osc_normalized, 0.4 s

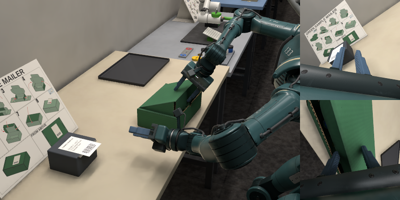R 481 8 115, 54 2 -84, 84 1 54, 56. L 511 329 113, 100 4 -6, -2 -69 -73, 26. Base. Camera -5 1198 752, 42 -78 -46, -88 -47 -1

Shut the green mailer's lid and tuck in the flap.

[-0.098, 0.003, -0.020, -0.003, 0.384, 0.001, -0.28, 0.179, 0.293, -0.040, 0.643, 0.009, -0.347, 0.52, 0.000, 0.000, 0.000]
